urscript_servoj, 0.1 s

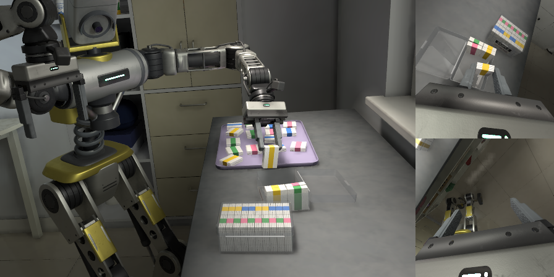R joints -6 113 33 114 -57 102 -144, 316 -342 309, 0 0 -100, 0 -100 0, 110. L joints 88 49 -93 100 -91 41 9, 543 107 135, 42 -56 -71, -70 -70 13, 38. Torso joints 366. Base. Camera 1012 -797 518, -56 76 -33, 82 57 -8
servoj([-0.1063, 1.9774, 0.5785, 1.9901, -1.0029, 1.7889, -2.5164]) # right
rq_move(0) # right
servoj([1.5281, 0.8581, -1.6312, 1.7512, -1.5894, 0.7084, 0.1532]) # left
rq_move(168) # left
set_torso([0.366])
set_base([0.000, 0.000, 0.0000])

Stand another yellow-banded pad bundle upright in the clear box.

servoj([1.5224, 0.8278, -1.6328, 1.7414, -1.6104, 0.6968, 0.0442]) # left
rq_move(170) # left
set_base([0.000, 0.000, 0.0001])
